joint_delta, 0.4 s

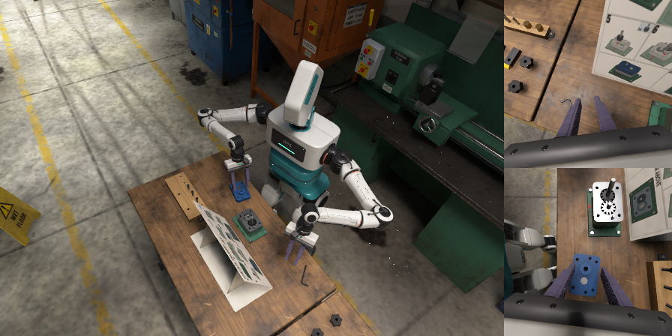R joints 74 51 -72 136 -98 86 15, 338 -117 958, 11 25 -96, 92 -39 1, 62. L joints 82 68 -73 115 -106 89 58, 487 341 1000, 33 8 -94, 22 -98 0, 32. Torso joints 380. Base. Camera 1111 630 2310, -50 -44 -75, -69 72 4

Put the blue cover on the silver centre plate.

R470541487522478482477543 L500500500500499501500500 B500500500
